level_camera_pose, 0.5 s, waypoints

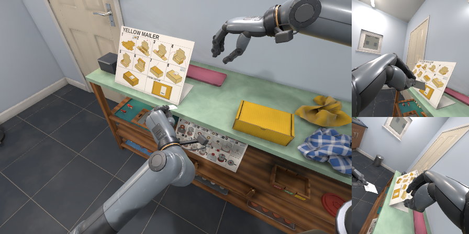R 138 238 475, -27 94 20, -73 -34 60, 18, tips 17 30 123, 25 64 125, 6 64 125, -14 64 121. L -34 398 403, 12 40 91, 72 60 -36, 0, tips 16 -39 123, 24 -49 124, 6 -44 65, -13 -42 58. Base. Camera 1396, 0 73 68, 100 0 0
R534560369473594520427466560018t500500500i500500500m500500500r500500500 L492600351512540591572560464000t500500500i500500500m500500500r500500500 B500500500

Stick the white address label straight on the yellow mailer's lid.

R535560369473594520427467560017t500501500 Lt504493499i500506498 B542495354
